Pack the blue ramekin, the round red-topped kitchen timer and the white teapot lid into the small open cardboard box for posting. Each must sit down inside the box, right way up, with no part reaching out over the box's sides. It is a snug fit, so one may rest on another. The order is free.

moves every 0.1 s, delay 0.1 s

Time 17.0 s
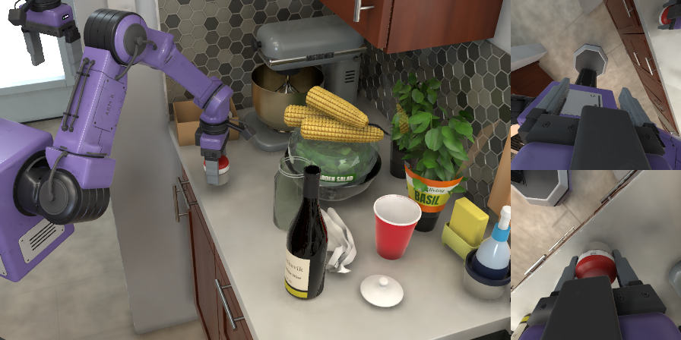C536 R474714543500600500518500598061e436603493 L397635525500600500590500457094e320604549

R484472548501491499500
R484481552502490500500e493513518
R483485554502490500500e495517522
R482488554502490500500
R481489554502490499500
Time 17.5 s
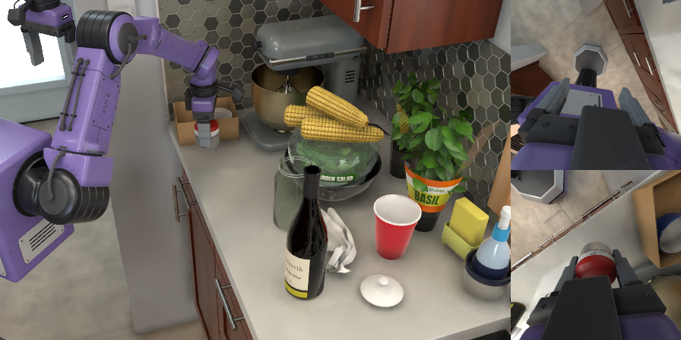C536 R467702565501600502503498600061e432607498 L396635525500600500590500457094e320604549

R481491554503490499500
R480492554503490499500
R479495554502491499500
R478498552502491500500
R481501544502493500500
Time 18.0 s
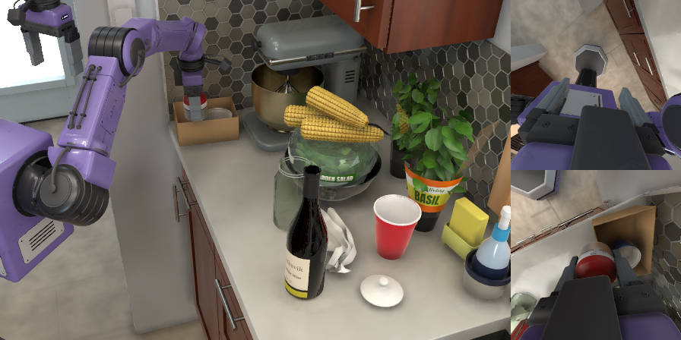C536 R457697591502600505486496599061e432620511 L396635525500600500590500457094e320604549

R486502534502495500500
R493502519
hold
hold
hold
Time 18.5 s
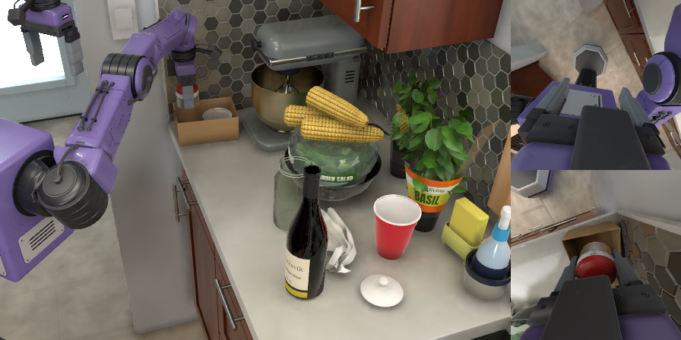C536 R452698605501600506479494598061e433637519 L396635525500600500590500456094e320604549

hold
R499511500
R498523499
R498537499
R499542499
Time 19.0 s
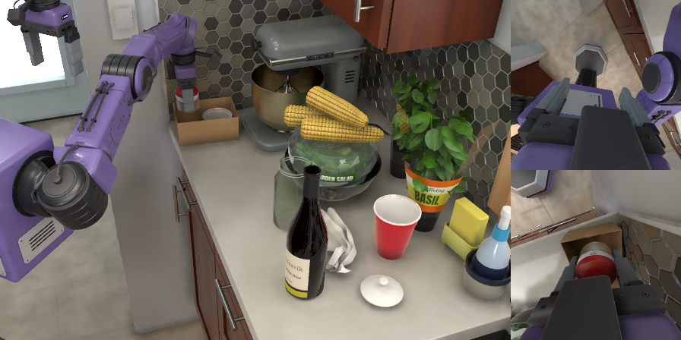C536 R451702605501600507479494598061e432638520 L396635525500600500590500456094e320604549

R500539500
R500530500
R500520500
R500514499
R500507500
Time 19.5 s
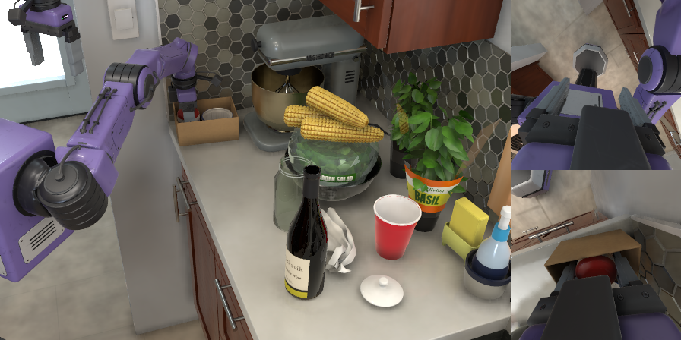C536 R451719605501600506479494598061e433644521 L396635525500600500590500457094e320604549

hold
R500500500
hold
hold
R500501500500500500510
hold
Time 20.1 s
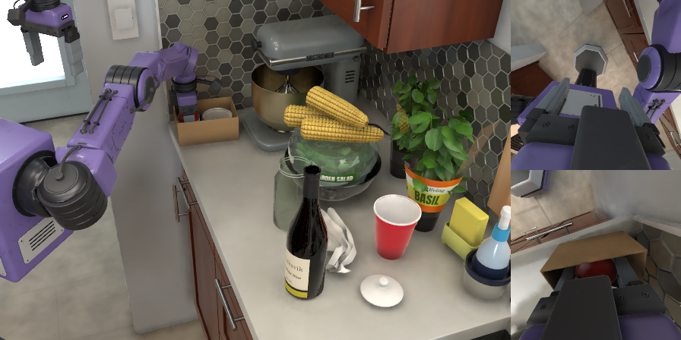C536 R451721605501600507479494598061e433645522 L396635525500600500590500456094e320604549

hold
hold
R499492499
R499478498
R500461496
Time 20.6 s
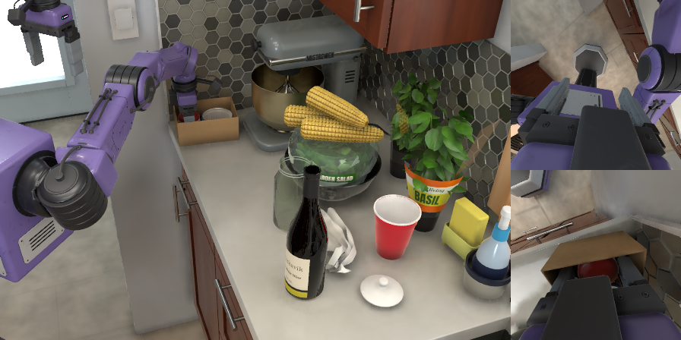C536 R451719605501600507479494598071e433644522 L396635525500600500590500457094e320604549

R502448492500502501500
R507446482500505502500e499458484
R516453468499508503500e501451476
R524462456498511504471
R528468450498512505500
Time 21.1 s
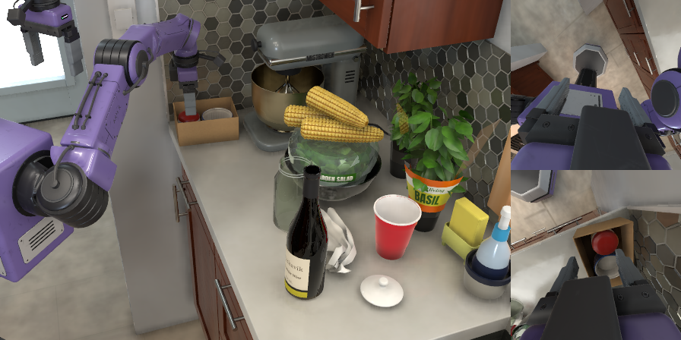C536 R455697596500600507487493599071e432627515 L396635525500600500590500457094e320604549

R529473447499513505500
R529476447499514505500
R530477446499514505500
R530478447499514506500e510473463
R531479446499514506500
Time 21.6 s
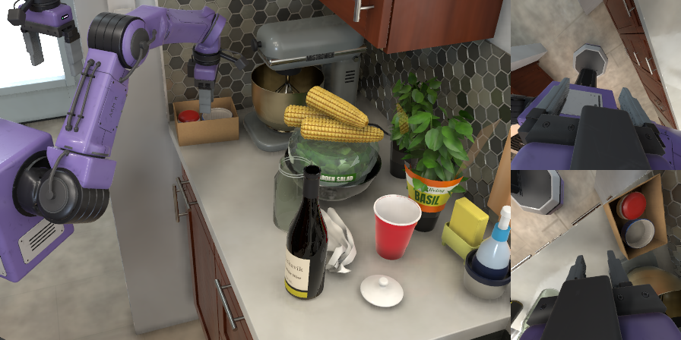C536 R469685572493600507509494599042e437607497 L396635525500600500590500456094e320604549

R531480446499515506500
R531480446500515506500
R532481447500516506500
R533482447501516506500e509489464
R534484447501516505500
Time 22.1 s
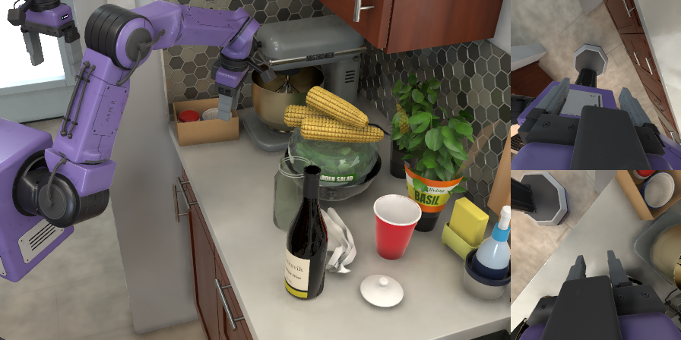C536 R483675547485598510533495594042e442598479 L396635524500600500590500456094e320604549

R535485448501515505500
R536486448501515505500
R538488449501516506500
R540491450502516505500e510501480
R541494451502516505500e506502493
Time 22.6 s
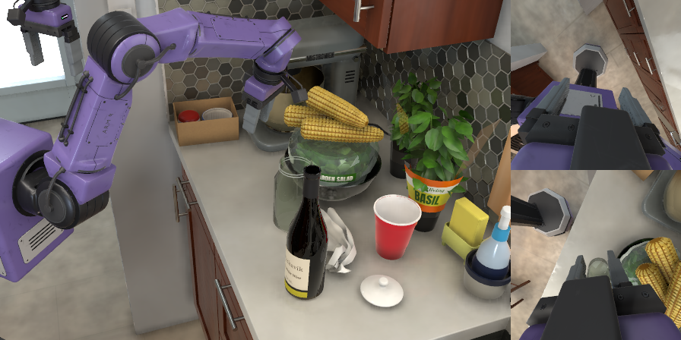C536 R500668523480596518556497583042e448595463 L396635524500600500590500457094e320604549

R542496453503516505500e506504504
R544499455503516504500e511508510
R546502457503516504500e518512513
R548506458503515504500e526516507
R549510460504515503500e534520495
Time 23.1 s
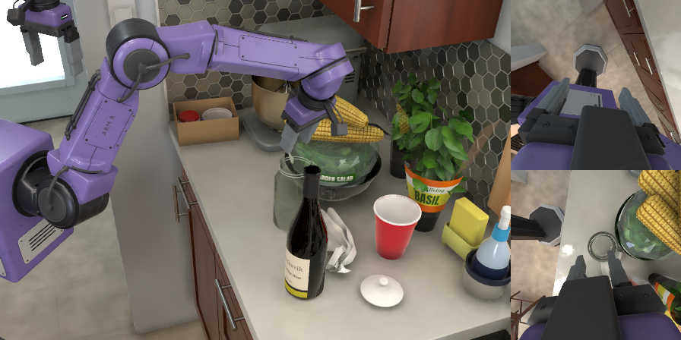C536 R521667502478593529576498565042e453598463 L396635525500600500590500457094e320604549

R549515460504515503500e536523484
R547518459504516503500e536527479
R544521458504515503500e534529477
R541524458505515502500e532531476
R537527456505515502500
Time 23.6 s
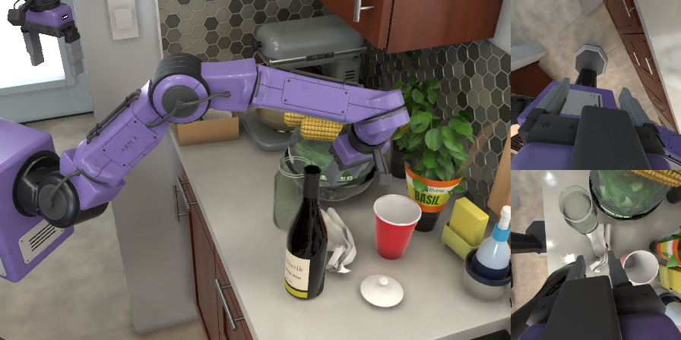C536 R544675482481590540590499544042e469610457 L396635524500600500590500456094e320604549

R533531455504515502500
R528534454504514502500
R524537454504514501500
R521541456505514501500
R519543458505513500500
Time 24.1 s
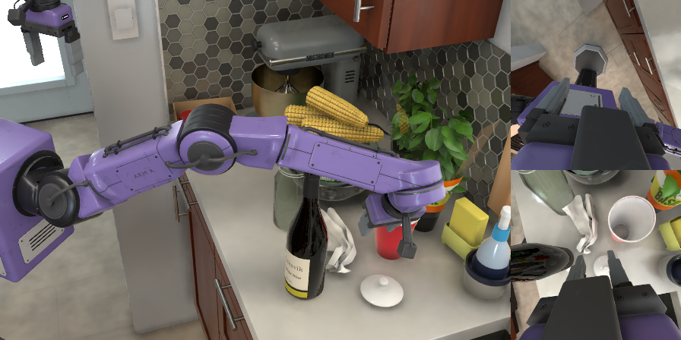C536 R558690461488586550597500522042e481626444 L396635524500600500590500456094e320604549

R516542467504512500500
R512537480503509500500
R507527492502506500500
R503514498
hold
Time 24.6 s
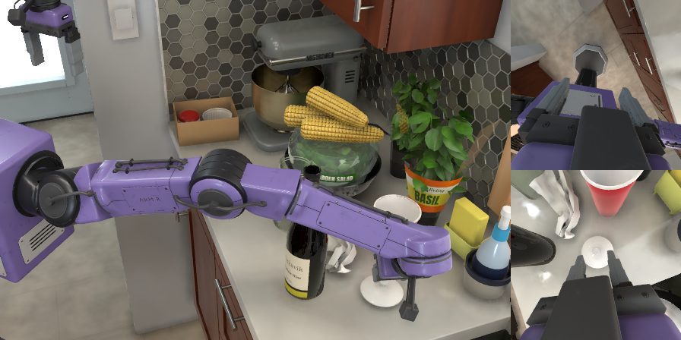C536 R564707449495583556600500508042e486641435 L397635524500600500590500457094e320604549

hold
hold
R500508505
R499516511
R499521515
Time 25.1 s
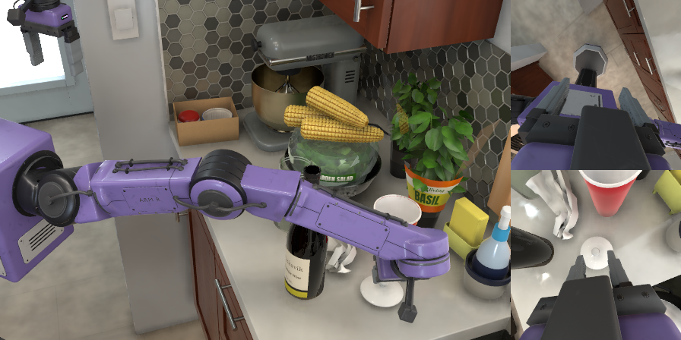C536 R564709450496583556600500507042e486642435 L396635524500600500590500457094e320604549

R499520515
R499516512
R499511508e502502507
R499505504
hold
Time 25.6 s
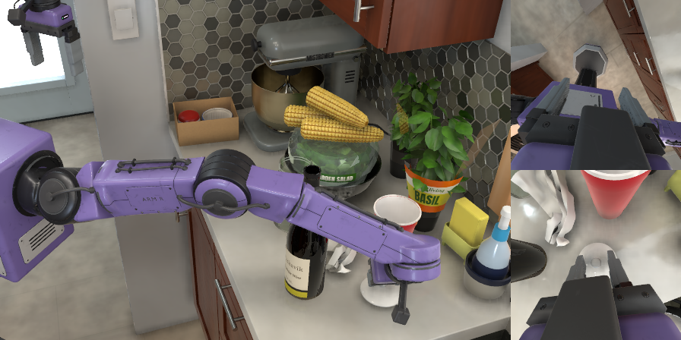C536 R563717456496583556600500507042e487643438 L396635524500600500590500456094e320604549

hold
R500500500500500500460
R500500500500500500460
R500500500500500500466
hold
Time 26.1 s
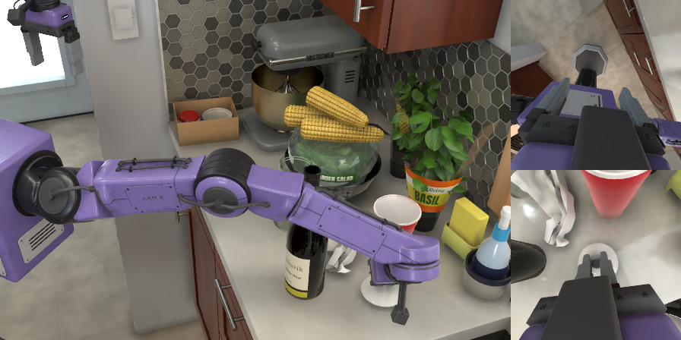C536 R563717456496583556600500507018e487643439 L396635524500600500590500456094e320604549

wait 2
R500486497
R499471495
R497454498
R493444504500501500500
R489440512e486460515
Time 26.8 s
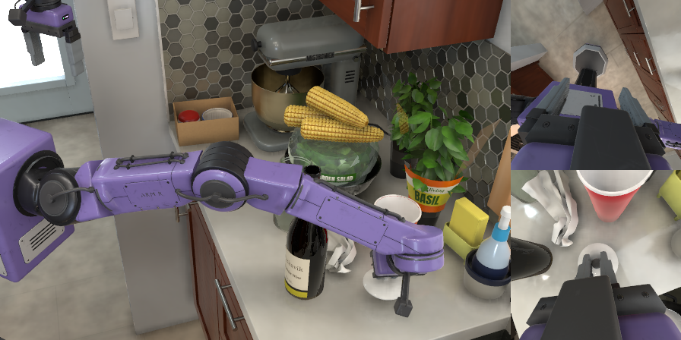C536 R563709455496583556600500507018e486638438 L397635524500600500590500457094e320604549

R486442519e483459521
R484445527e482462527
R483447531500500501500e480464525
R481451534500501501500
R479453537
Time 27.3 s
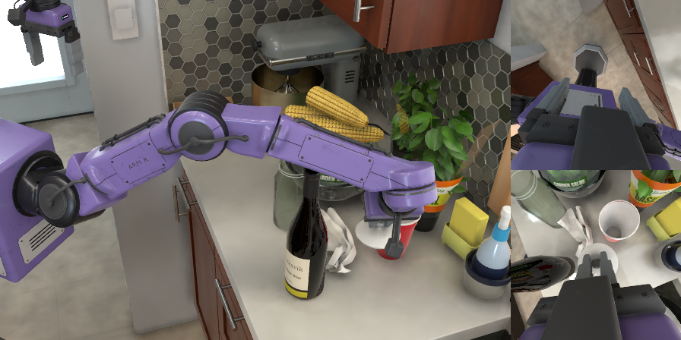C536 R557682464497583556600500506018e477619448 L396635525500600500590500457094e320604549

R474458540e471470528
R471462542500501500500e468471532
R467469545e465473532
R464475546500501501500e462475527
R460481546500501501500e460478525
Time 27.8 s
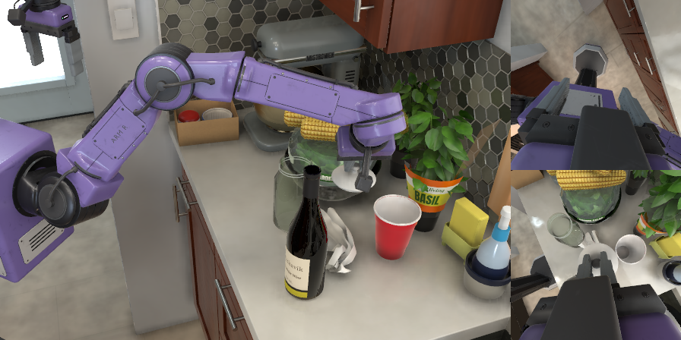C536 R545662482499583556600499503018e463604460 L396635524500600500590500457094e320604549

R459486546e458481524
R457491546500501500500e457485526
R456495546500501501500e456491534
R456499546500502501500e456496534
R457502548500502501500e458499530
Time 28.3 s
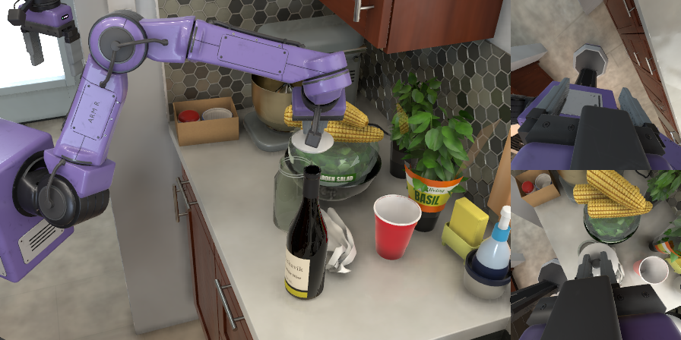C536 R526656503500583556600499501018e443596473 L396635524500600500590500457094e320604549

R459505549e460501524
R461508549500502500500e462503522
R463511549500502500500e466504517
R466512551500503500500e470505516
R468514552
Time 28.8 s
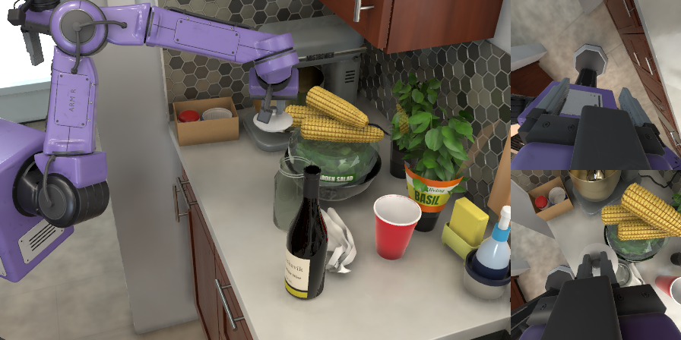C536 R506658526502583556600499497018e424597485 L396635524500600500590500457094e320604549

R471516552501503501500e481505510
R473519553501503501500e490502502
R475520553501503500500e497500498
R477521553500503500500e504500500
R478521553500503500500e509501503
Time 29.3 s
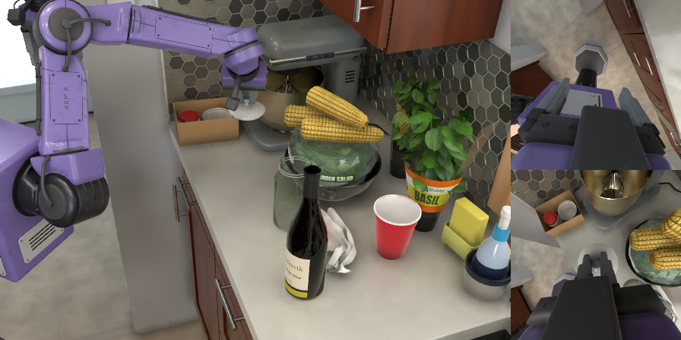C536 R493667551504583556600500492018e416598489 L396635525500600500590500457094e320604549

R480523554500503500500e514504507
R482524555501503500500e517507511
R483525555501504500500e519511515
R483525554501504500500e519514518
R483524554501504500500e515519523
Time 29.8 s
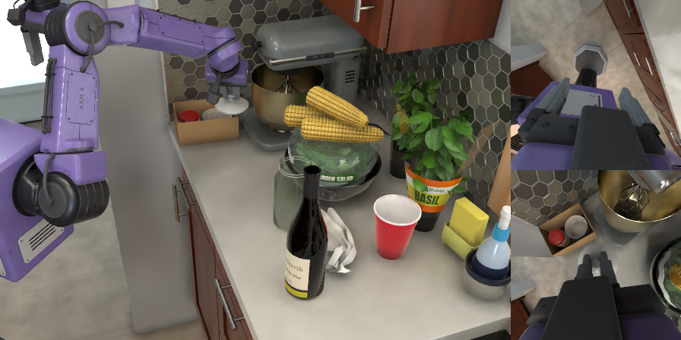C536 R483678577507583555599500487018e422601493 L396635525500600500590500457094e320604549

R483524554501503500500e513524527
R483524555501503499500e511528529
R484524553501503499500e509532529
R486520544501503500500e507529525
R490514533e505524518
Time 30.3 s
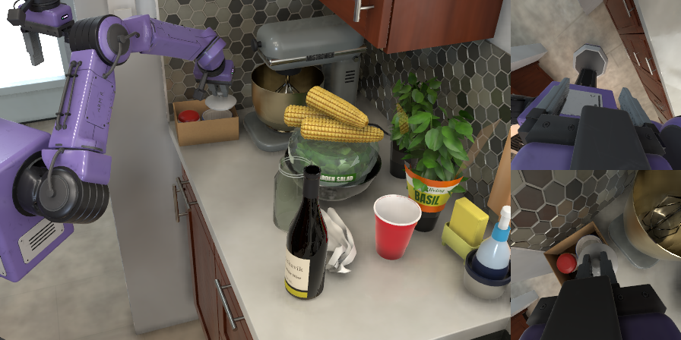C536 R474690602510583554598500481018e427613506 L396635525500600500590500457094e320604549

R494507518501502500500e504513510
hold
hold
hold
hold
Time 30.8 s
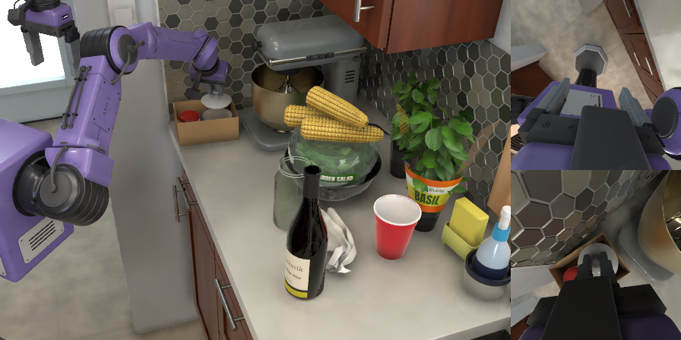C536 R471694611512583555598500479018e428619511 L396635525500600500590500456094e320604549

R501510501
R502521501
R501527501
R501525500
R500520500
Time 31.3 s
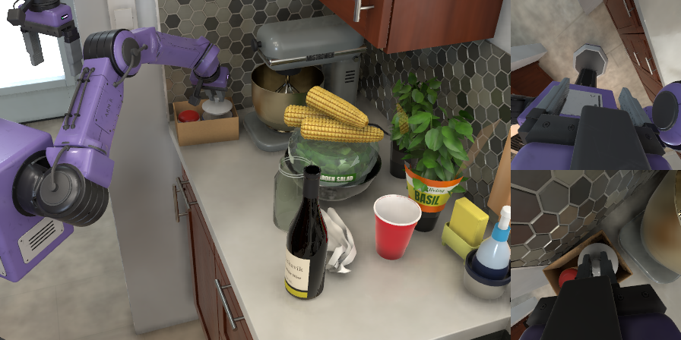C536 R472700611512583555598500479018e430622512 L396635525500600500590500457094e320604549

R500515499
R500508499
R500503499
hold
hold
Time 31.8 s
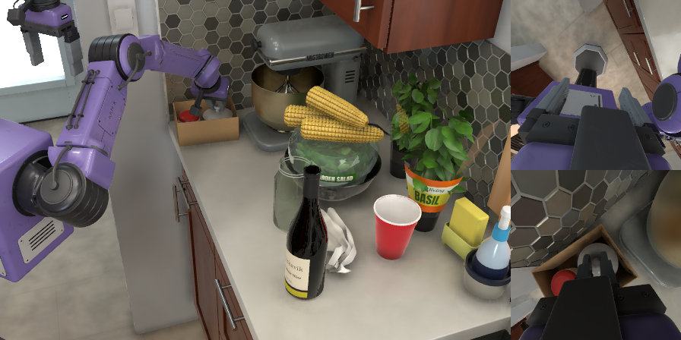C536 R472707611512583555598500479018e431624514 L396635524500600500590500457094e320604549

R500501500500500500514
hold
hold
hold
R499492496
R497480488
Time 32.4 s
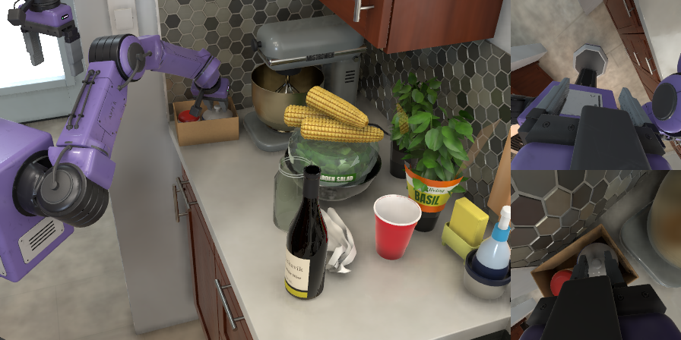C536 R472707611512583555598500479032e431624514 L396635525500600500590500456094e320604549

R493468477
R489460467
R486457459499499500540
R486458455499500500540e478460460
R487464456499500500540e479466461
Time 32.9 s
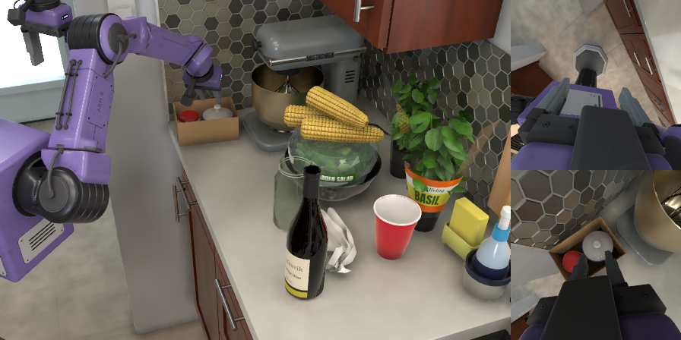C536 R468691598512583555598500479050e426610503 L396635524500600500590500456094e320604549

R489473462499500500529e482474466
R492484473e489483476
R496493486e495492488
Re498498496
hold
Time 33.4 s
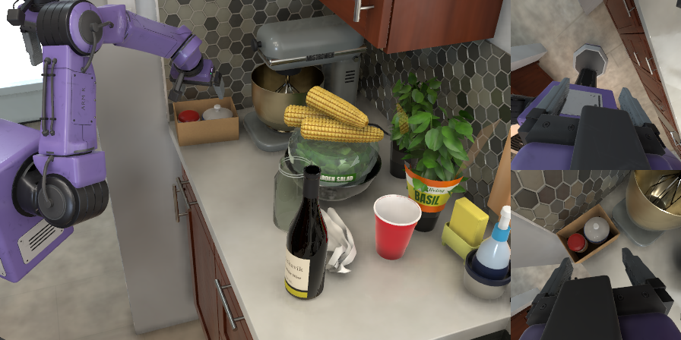C536 R464681584512583555598499479094e420598489 L396635524500600500590500456094e320604549

hold
R499500500
hold
hold
hold
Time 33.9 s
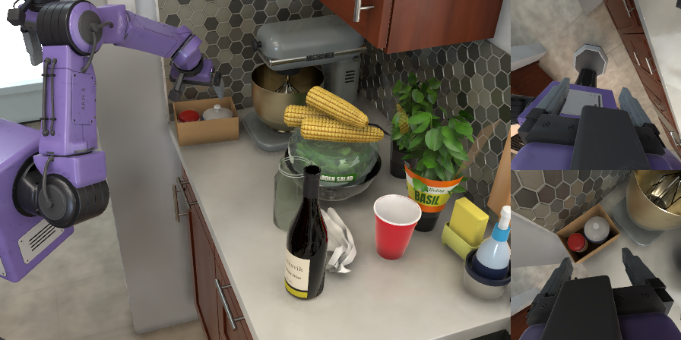C536 R464681584512583554598500479094e419599489 L396635524500600500590500457094e320604549

hold
hold
hold
hold
hold
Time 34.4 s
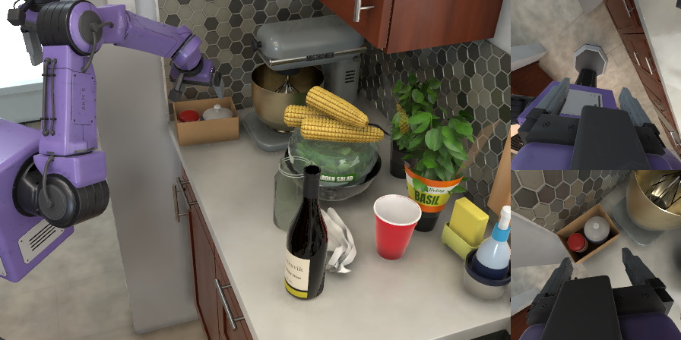C536 R464681584512583554598500479094e419599489 L396635524500600500590500456094e320604549

hold
hold
hold
hold
hold
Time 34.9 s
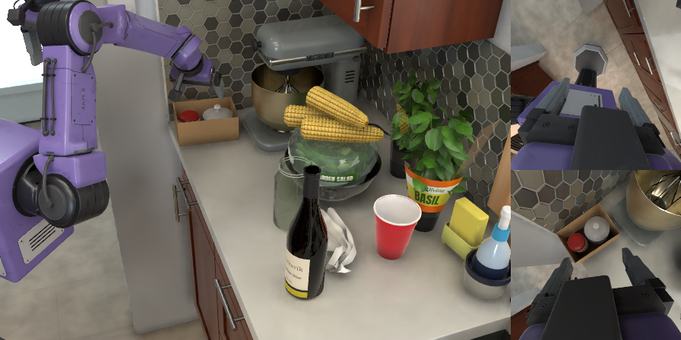C536 R464681584512583554598500479094e419599489 L396635524500600500590500456094e320604549

done
